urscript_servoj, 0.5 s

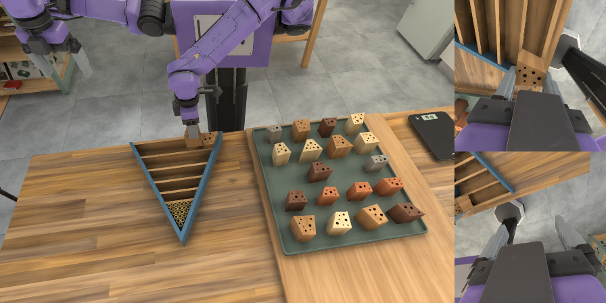R joints 163 77 50 105 1 -159 97, 388 -413 352, 0 0 -100, 0 -100 0, 94. L joints 138 -14 50 88 -11 -67 1, 412 -104 145, 0 0 -100, -99 -15 0, 52. Torso joints 838. Base. Camera 940 9 787, -56 0 -83, 0 100 0
servoj([2.8427, 1.3465, 0.8678, 1.8259, 0.0260, -2.7689, 1.6850]) # right
rq_move(0) # right
servoj([2.4020, -0.2419, 0.8778, 1.5416, -0.1855, -1.1677, 0.0135]) # left
rq_move(114) # left
set_torso([0.838])
set_base([0.000, 0.000, 0.0000])

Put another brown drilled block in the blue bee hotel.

servoj([2.3567, -0.2702, 0.8425, 1.5562, -0.2347, -1.0839, 0.0005]) # left
rq_move(140) # left
